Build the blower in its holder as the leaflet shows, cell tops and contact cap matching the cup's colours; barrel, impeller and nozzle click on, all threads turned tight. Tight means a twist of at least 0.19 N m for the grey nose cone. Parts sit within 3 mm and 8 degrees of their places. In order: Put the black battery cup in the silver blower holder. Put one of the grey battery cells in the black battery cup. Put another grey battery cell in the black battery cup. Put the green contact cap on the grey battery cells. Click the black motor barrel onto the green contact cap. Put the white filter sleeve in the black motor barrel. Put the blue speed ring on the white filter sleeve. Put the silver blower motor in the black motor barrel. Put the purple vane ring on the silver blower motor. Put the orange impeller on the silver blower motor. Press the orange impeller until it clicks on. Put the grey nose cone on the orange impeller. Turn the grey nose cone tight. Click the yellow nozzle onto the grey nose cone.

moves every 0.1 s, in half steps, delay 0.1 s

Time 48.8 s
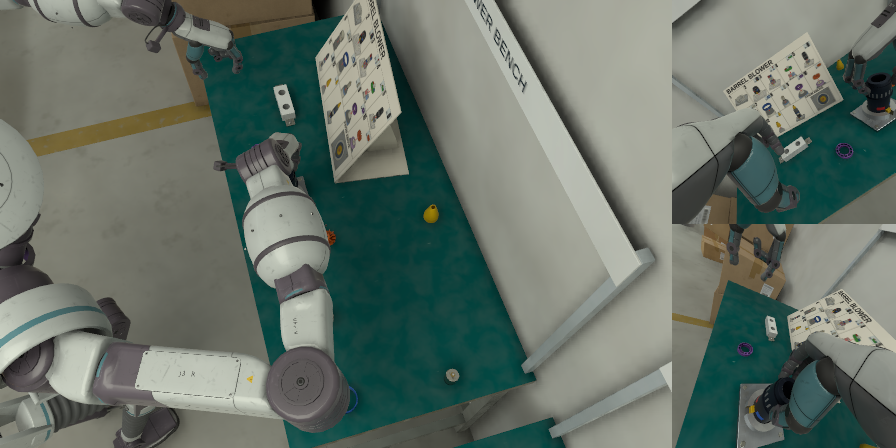C563 R462802440501600500525500597042t522524653i530586654m505586654e484743303 L423785504500600500402500479038t521482653i521402655m509446593e284738520

R500510500
hold
R499504498
hold
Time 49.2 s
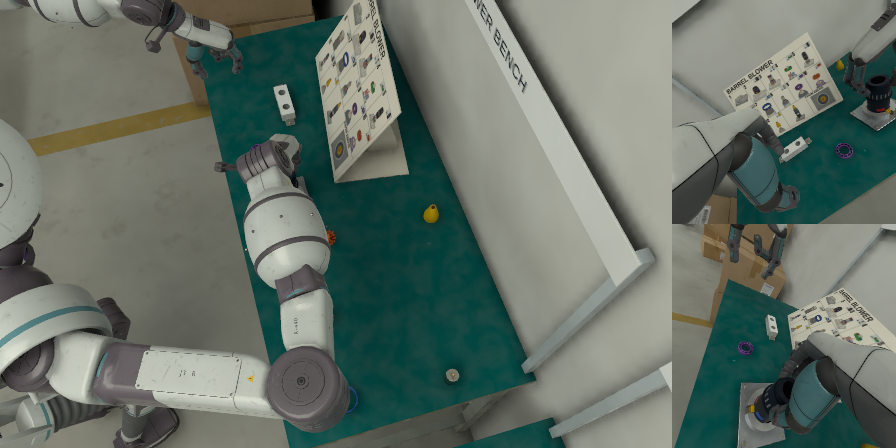C563 R462804440501600500525500597042t522524653i530586654m505586654e484743303 L423785504500600500402500479038t521482653i521402655m509446593e284738520

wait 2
Lt500503501i501495501m500500506
Lt500513502i503485502m499496525
Lt500522501i506475500m497471551
Lt500526498i507476497m497442552
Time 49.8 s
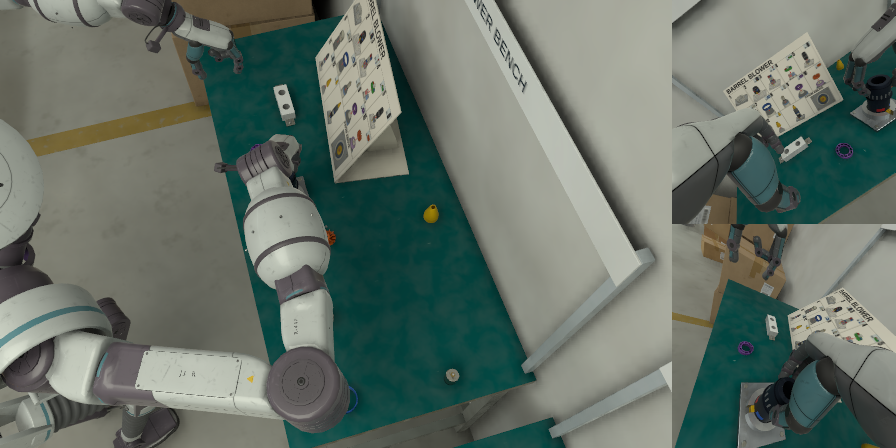C563 R462804440501600500525500597042t522524653i530586654m505586654e484743303 L423785504500600500402500479045t521487654i522396656m508446601e284738520

Lt500519497i506484497m498431534
Rt501536490
Lm501476501
hold
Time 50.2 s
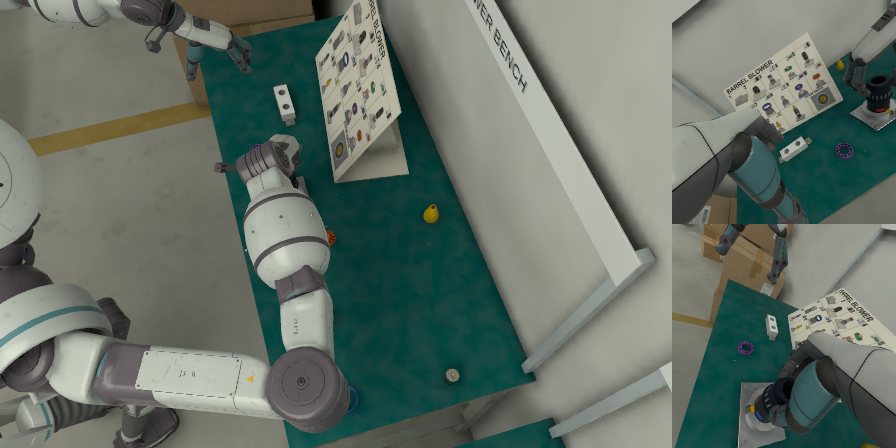C563 R462804440501600500525500597042t522524653i530586654m505586654e484743303 L423785504500600500402500480116t521513652i530373654m505378655e284738520

Rt501528494i499482496m501491498
Rt500510499i500494499m500497499 Lm500499500
Rt500499500i500501500m500500499
Rm500501500
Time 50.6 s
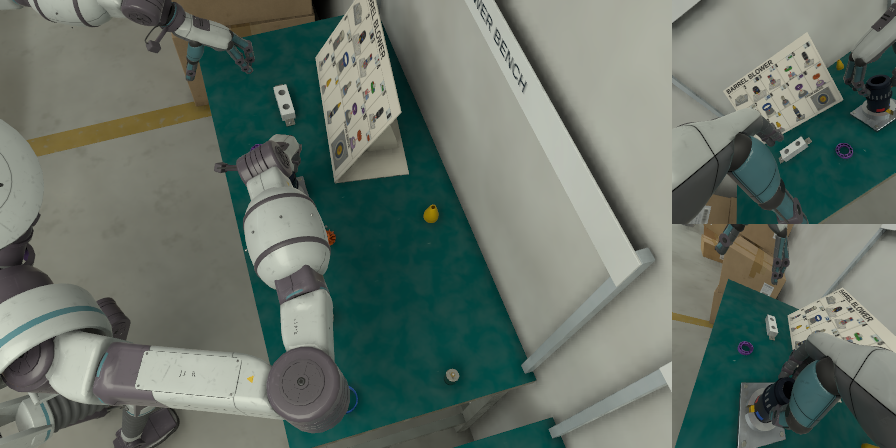C563 R462804440501600500525500597043t522523653i530587655m505587654e484743303 L423785504500600500402500479119t521514652i530372654m506370654e284738520

hold
Rt500500499i500501500m500501500
Rt500498500i500502500m500503500
R498500501t500495500i500508500m500507500
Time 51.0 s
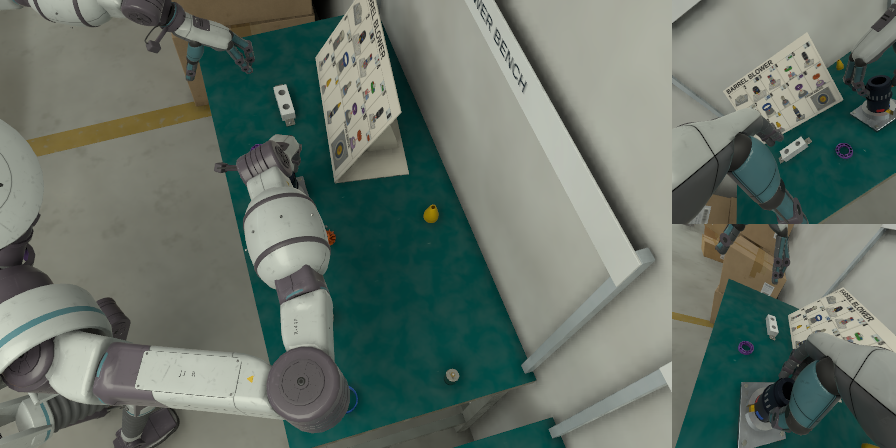C563 R462804440501600499524500597047t522521653i530589655m505589654e484743303 L423785504500600500402500479119t521514652i530372654m506370655e284738520

R498498501t500493500i500511500m501512500
R500480500t500492500i500512500m501512500
R502460499t500491500i500511500m501511500
R502446499i500508499m500508500
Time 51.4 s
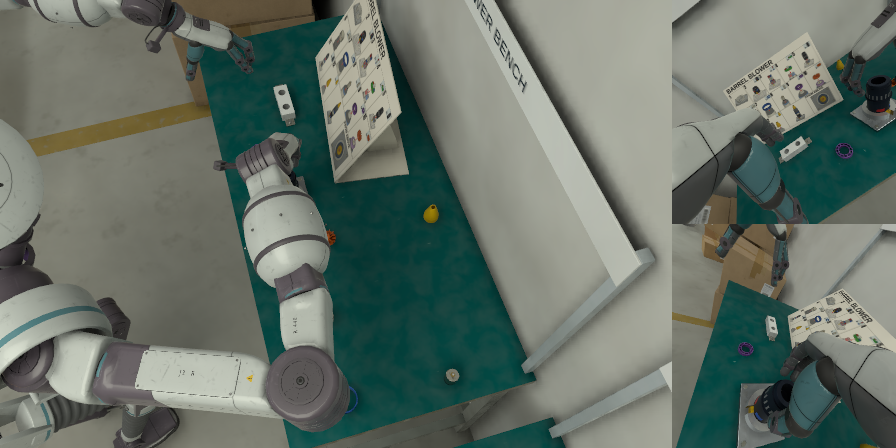C563 R462801440501600499524500597067t521513653i530601655m506602654e484742303 L423785504500600500402500479119t521514652i530372654m506370655e284738520

R501444494e495482496
R506446477i500502500e492486477
R513458454500502500500e489494453
R522472427e484506423
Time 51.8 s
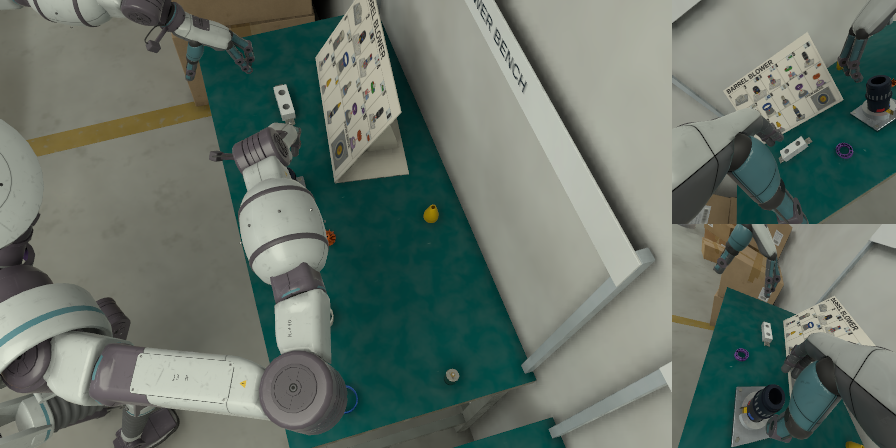C563 R462790437501600499524500597079t521508653i530607654m506608654e483738300 L423785504500600500402500479119t521514652i530372654m506370655e284738520

R526486407e478518403
R528500396e471528392
R528510396e466532396
R528518399e462536396
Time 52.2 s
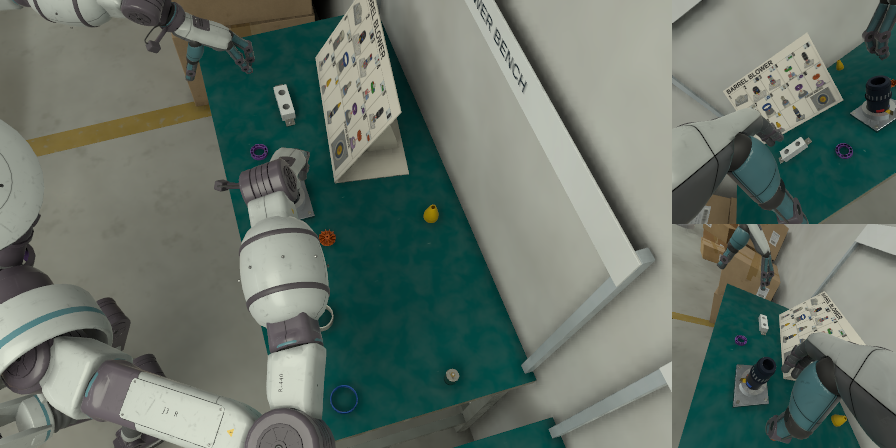C563 R468788417502600500525499597079t521508653i530607655m506608654e478741280 L423785504500600500402500480119t521514652i530372654m506370655e284738520

R528522399498502501500e456536402
R526526400e452540403
R527530402e448544408
R525536403
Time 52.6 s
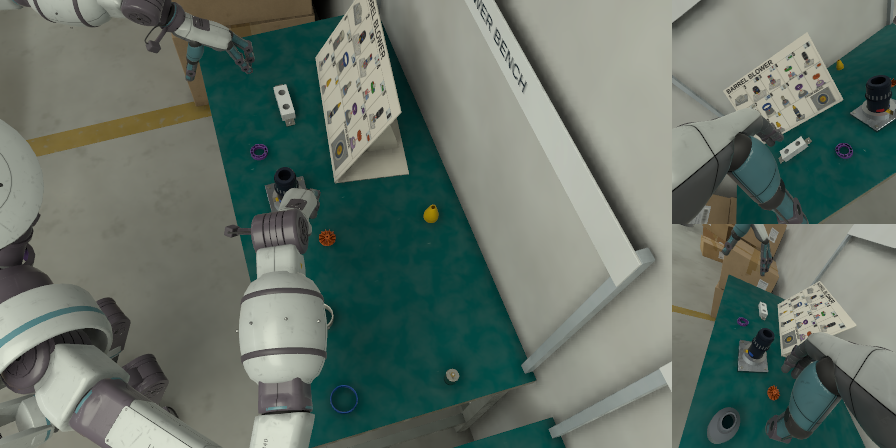C563 R474792396501600500526499597079t521508653i530607655m506608654e468749258 L423785504500600500402500479119t521514652i530372654m506370655e284738520

R527540404499500503500
R526546407
R525552413498502501500
R520562423
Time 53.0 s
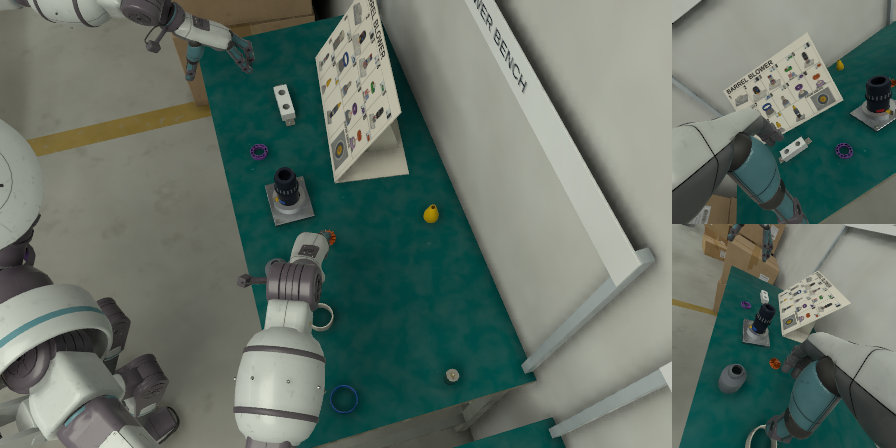C563 R479801375500600501526499597079t521508653i530607655m506608654e455759240 L423785504500600500402500480119t521514652i530372654m506370655e284738520

R517568437
R510562460
R505548482
R502528496
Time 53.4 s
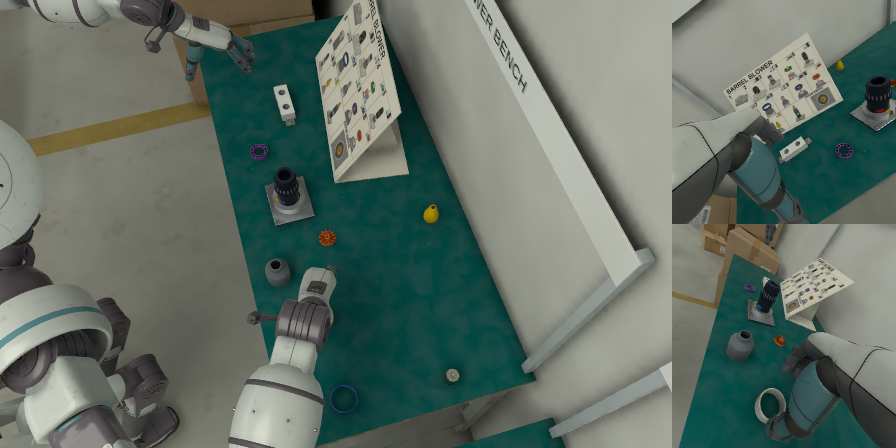C563 R482815364500600500526500596079t521508653i530607655m506608654e445765230 L423785504500600500402500479119t521514652i530372654m506370655e284738520

R500512500
R500502500
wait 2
R500502500
hold
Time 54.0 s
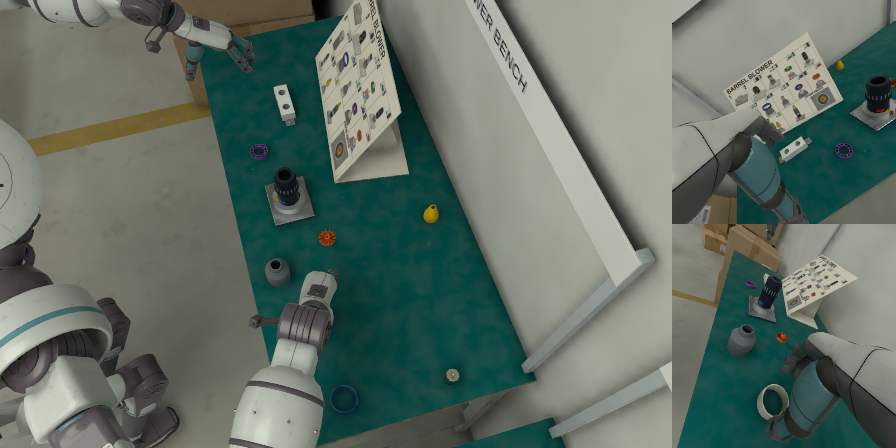C563 R483817364500600500527500596079t521508653i530607655m506608654e444765229 L423785504500600500402500479119t521514652i530372654m506370655e284738520

hold
R500514500t500503500i500499500m500498500
R501528502t500506500i500495500m500495500
R503538501t500506500
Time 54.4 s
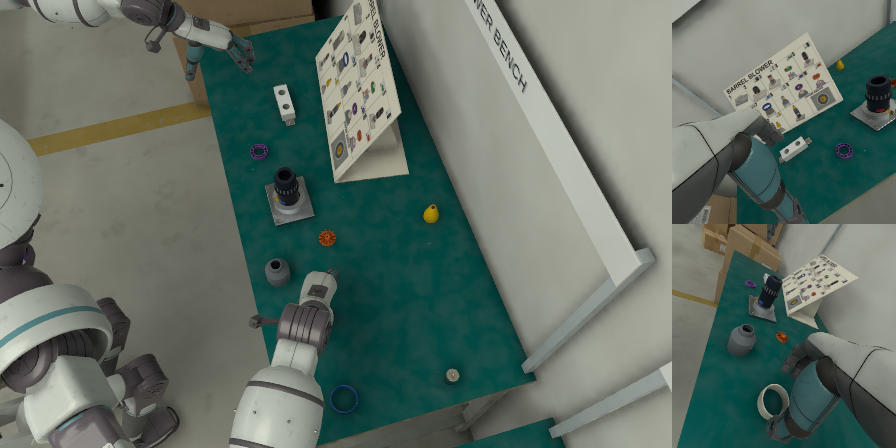C563 R483818364500600500527500596079t521508653i530607655m506608654e444766229 L423785504500600500402500479119t521514652i530372654m506370655e284738520

R502540499t500505500i500495500m500495500
R500532500t500504500i500495500m500495500
R500524500t500504500i500495500m500495500
R500512500t500504500i500495500m500495500
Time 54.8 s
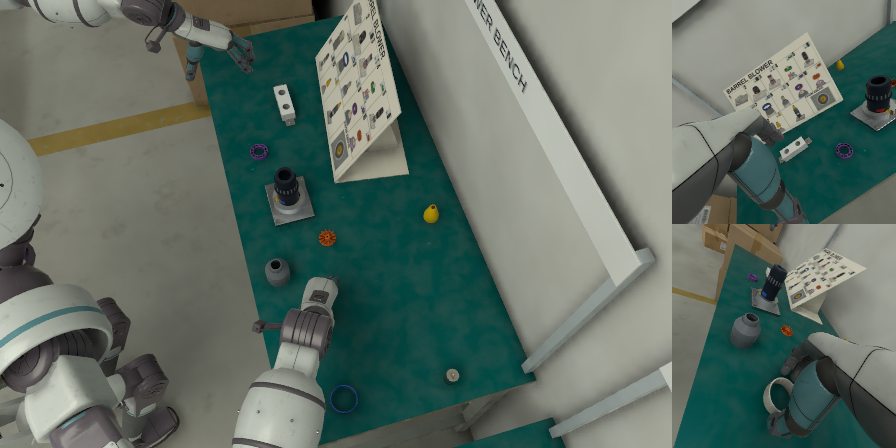C563 R483826364500600500527500596066t522515653i530601655m506601654e444766229 L423785504500600500402500479119t521514652i530372654m506370655e284738520

Rt500504500i500495500m500495500
Rt500504500i500495500m500495500
Rt500504500i500495500m500495500
Rt500504500i500495500m500495500
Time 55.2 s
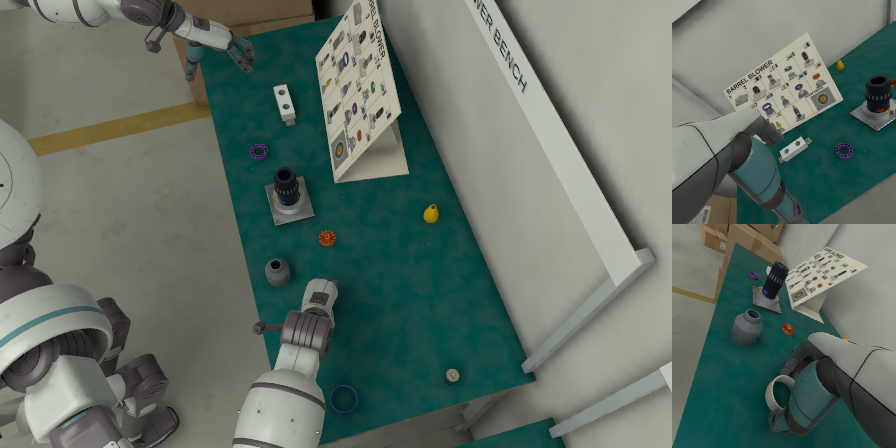C563 R483828364500600500527500596055t522519653i530595655m506595654e444766229 L423785504500600500402500479119t521514652i530372654m506370655e284738520

Rt500499500i500499500m500501500
Rt500505500i500497500m500499500
Rt500511499i499494499m500498500
R500498500t501515498i499491498m500496499
R498492501m500496499
R499474506t501515498i500489498m500494499
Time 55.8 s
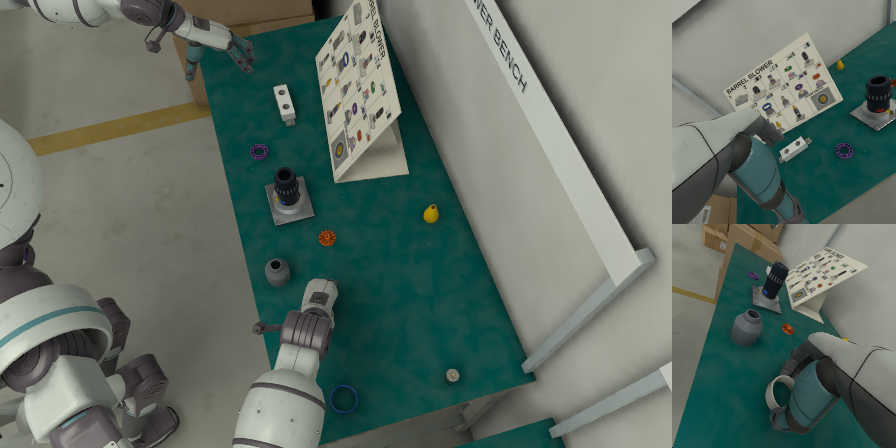C563 R483828364500600500527500596051t521521653i530592655m506593655e444766229 L423785504500600500402500479119t521514652i530372654m506370655e284738520

R497454514
R493434533
R487424554
R482426571
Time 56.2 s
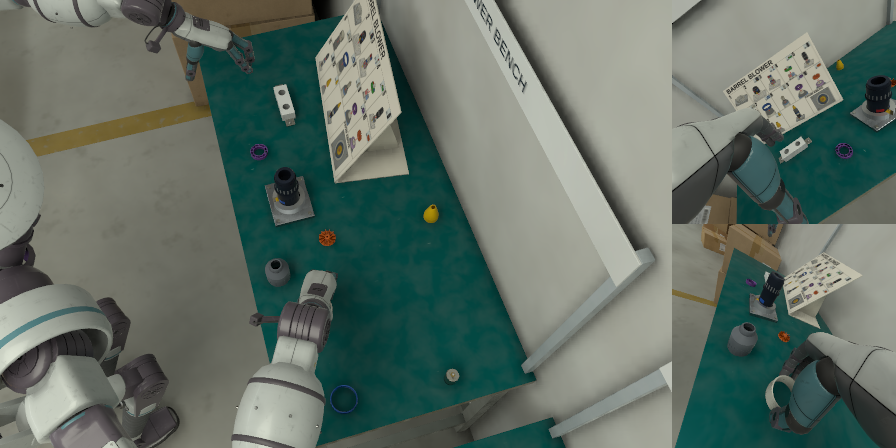C563 R482819367500600500527500596050t522521653i530592655m505592655e447765231 L423785504500600500402500480119t521514652i530372654m506370655e285738520

R479432582500498500500
R478440588e563466572 Le500498500
R476444589
R475450590
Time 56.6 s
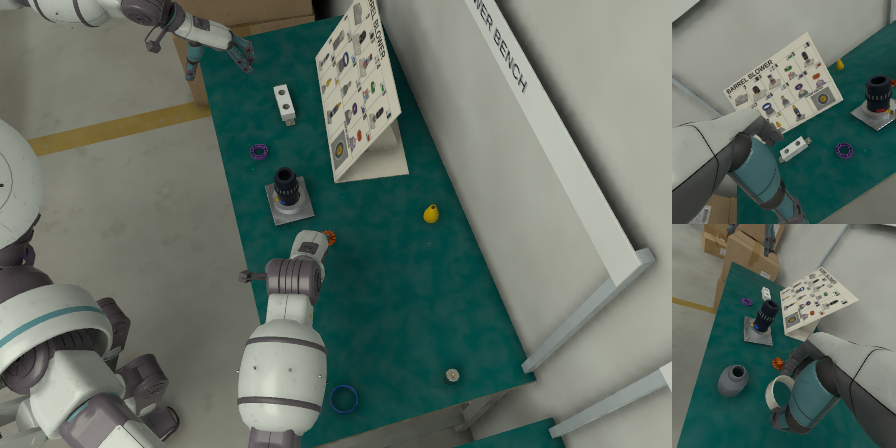C563 R478804384501600500526500597050t522521653i530592655m505592655e459757245 L423785504500600500402500479119t521514652i530372654m506370655e285738520

R476450592
R475456594
R475458597e547464596
R475462597503498501500
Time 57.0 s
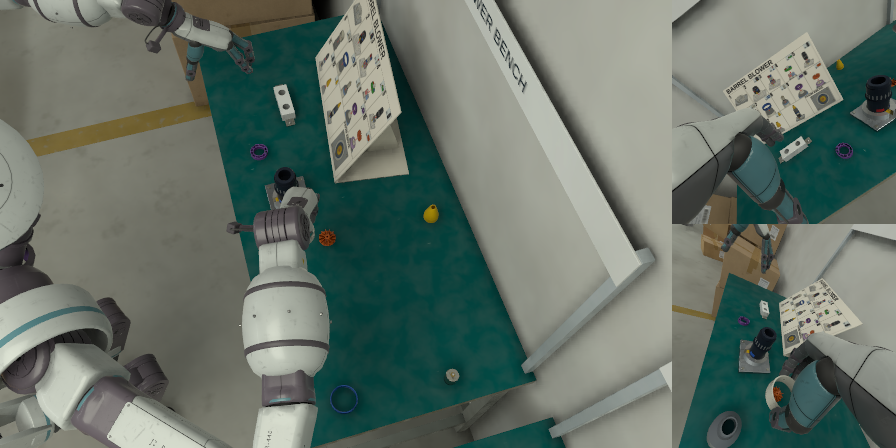C563 R472793403500600499526501597050t522521653i530592655m505592655e471747263 L423785504500600500402500479119t521514652i530372654m506370655e285738520

R475470597
R474474600
R471484599e525466603
R476500584e520482590
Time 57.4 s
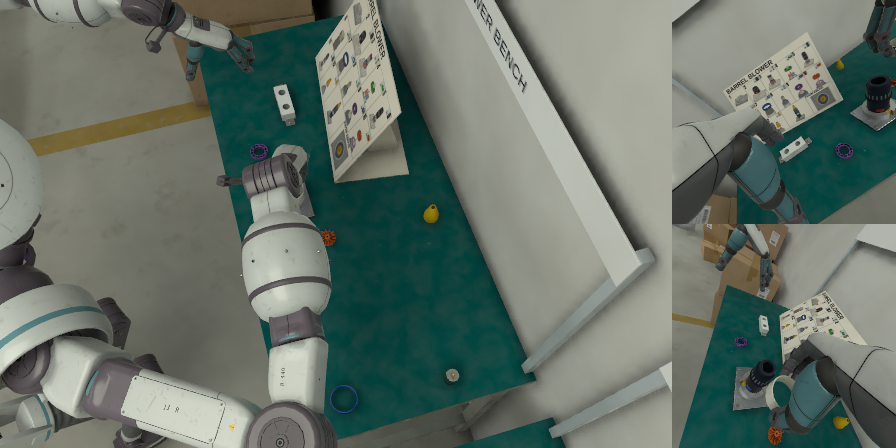C563 R466786424500600500525500597050t522521653i530592655m505592655e479739285 L423785504500600500402500479119t521514652i530372654m506370655e285738520

R483516566e514494570
R490528540e509506544
R495532518e506514517
R499524503
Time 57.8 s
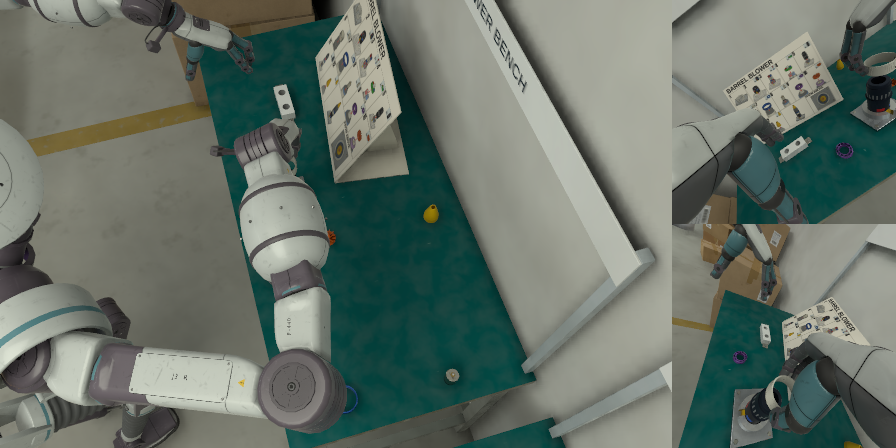C563 R462789439500600499525501597050t522521653i530592655m505592655e483736301 L423785504500600500402500479119t521514652i530372654m506370655e284738520

R499512498
R500502500
hold
hold
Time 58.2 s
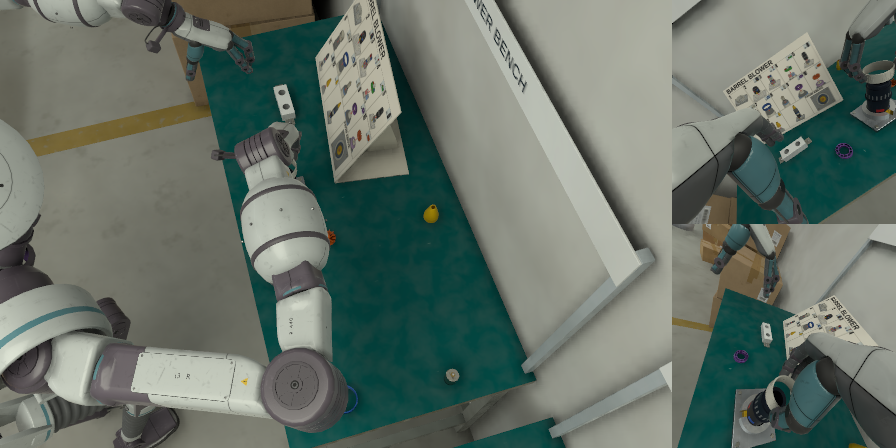C563 R462792440500600500525500597050t522521653i530592655m505592655e483738301 L423785504500600500402500479119t521514652i530372654m506370655e284738520

hold
R500510500499500498500
R497520499498500497500
R496524500497500495500
R497522502
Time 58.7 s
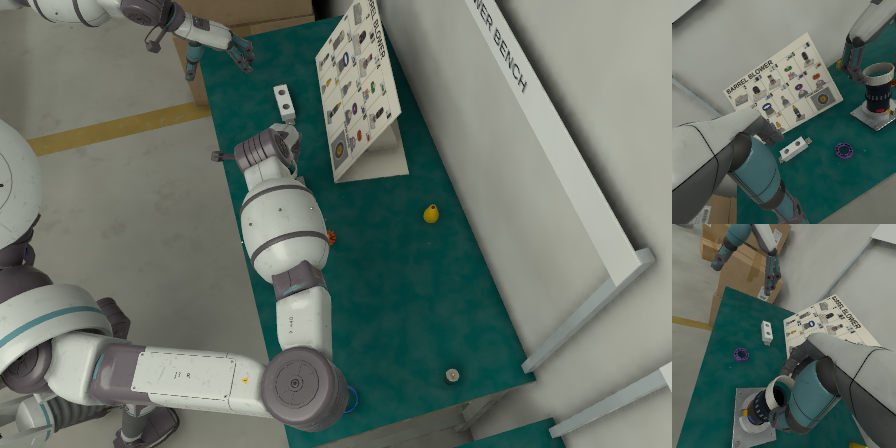C563 R462794440501600500525500597050t522521653i530592655m505592655e483738302 L423785504500600500402500479119t521514652i530372654m506370655e284738520

R498516501
R499512498
R499510498
R500512500
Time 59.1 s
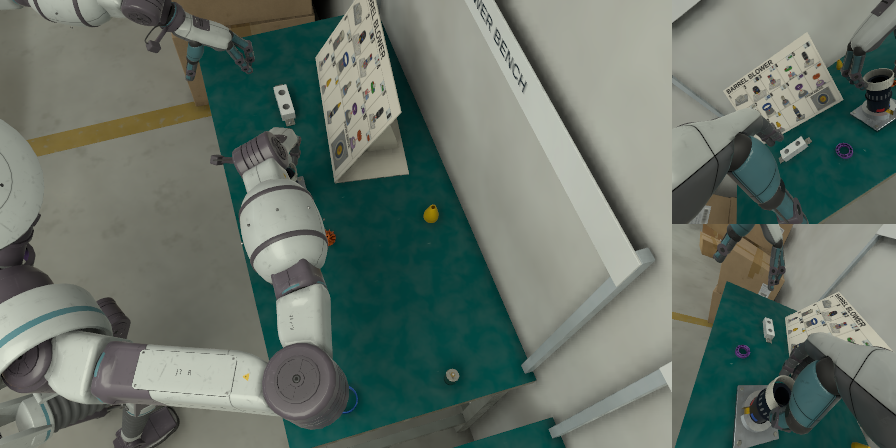C563 R462798440503600499525501597050t522521653i530592655m505592655e483739303 L423785504500600500402500479119t521514652i530372654m506370655e284738520

R500522500
R500532500e503518505
R500536500e504520502
R500534500e504520502
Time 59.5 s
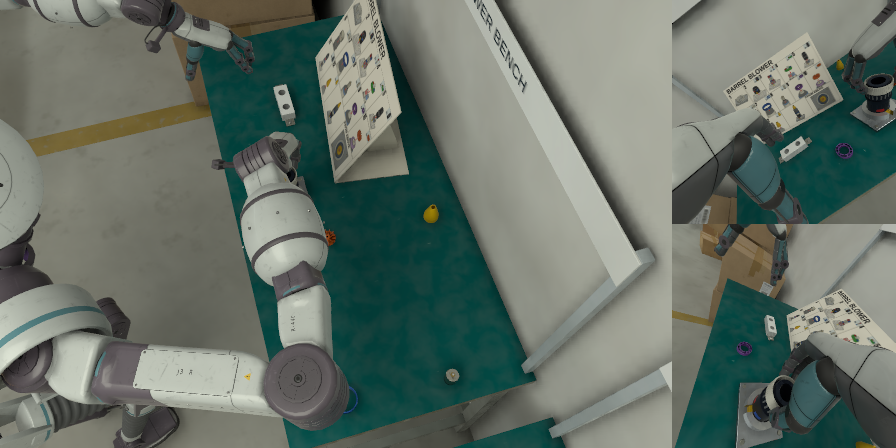C563 R462802440503600498525501597050t522521653i530592655m505592655e484741303 L423785504500600500402500479119t521514652i530372654m506370655e284738520

R500522500e503514501
R500506500e500502500
hold
hold
